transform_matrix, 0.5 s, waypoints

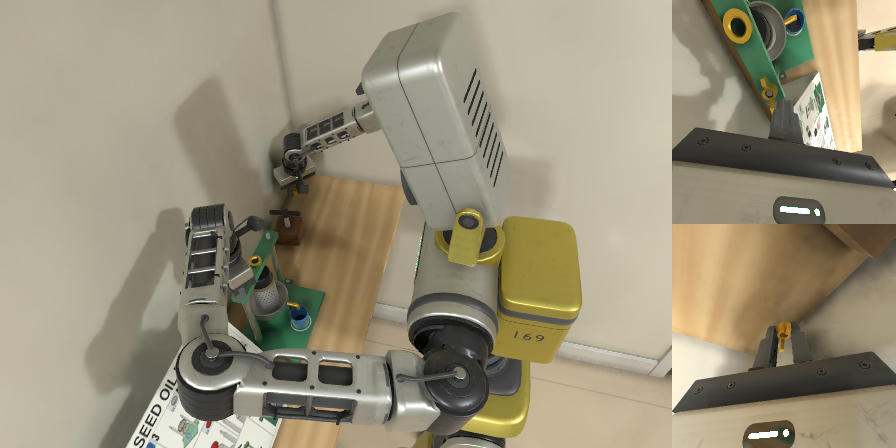R 525 -474 45, 20 -19 -96, 69 72 0, 19. L 455 30 251, 0 -1 -100, -80 60 0, 0. Base. Camera 79 511 1049, 21 -64 -74, -97 -24 -7
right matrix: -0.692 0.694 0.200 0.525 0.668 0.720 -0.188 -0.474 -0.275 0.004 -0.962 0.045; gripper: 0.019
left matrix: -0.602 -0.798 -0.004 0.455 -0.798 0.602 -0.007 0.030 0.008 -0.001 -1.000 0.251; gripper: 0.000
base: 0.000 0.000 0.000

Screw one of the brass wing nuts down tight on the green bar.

right matrix: -0.692 0.694 0.200 0.526 0.668 0.720 -0.188 -0.475 -0.275 0.003 -0.961 0.045; gripper: 0.001
left matrix: -0.567 -0.823 -0.002 0.466 -0.823 0.567 -0.002 0.008 0.003 0.001 -1.000 0.267; gripper: 0.040
